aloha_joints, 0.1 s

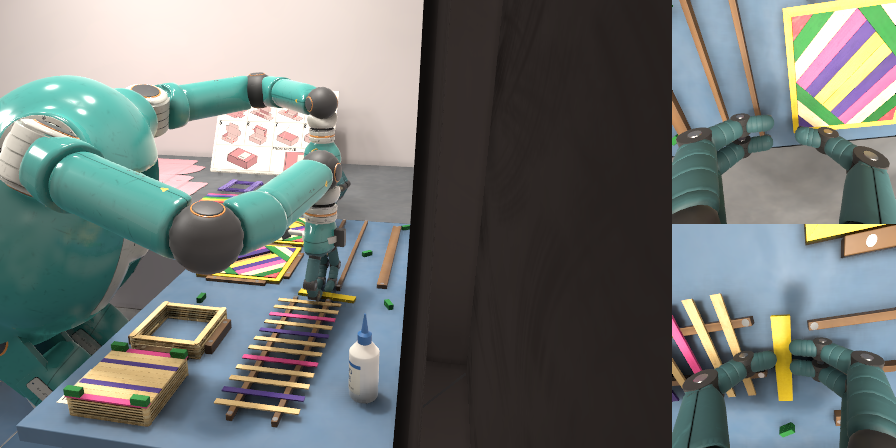R joints 90 53 -59 103 78 -98 -5, 499 -141 803, -1 -5 -100, 30 95 -5, 12, tips 0 -16 129, 12 13 130, -12 13 130. L joints 102 72 -68 108 -86 89 -141, 497 213 872, 0 0 -100, -93 36 0, 20, tips 0 20 130, 12 -18 131, -12 -18 131. Torso joints 386. Base. Camera 522 -1040 1272, 1 94 -34, 100 -1 0
[1.780, 1.256, -1.192, 1.888, -1.501, 1.556, -2.465, 0.16, 0.000, 0.020, 0.130, 0.012, -0.018, 0.131, -0.012, -0.018, 0.131, 1.566, 0.924, -1.022, 1.801, 1.365, -1.707, -0.083, 0.09, 0.000, -0.016, 0.129, 0.012, 0.013, 0.130, -0.012, 0.013, 0.130, 0.386, 0.000, 0.000, 0.000]

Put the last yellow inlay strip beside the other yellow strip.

[1.781, 1.256, -1.191, 1.888, -1.500, 1.557, -2.465, 0.16, 0.000, 0.019, 0.130, 0.012, -0.017, 0.131, -0.012, -0.018, 0.131, 1.596, 0.921, -1.021, 1.841, 1.392, -1.729, -0.086, 0.00, 0.000, -0.012, 0.127, 0.012, 0.011, 0.129, -0.012, 0.011, 0.129, 0.386, 0.000, 0.000, 0.000]
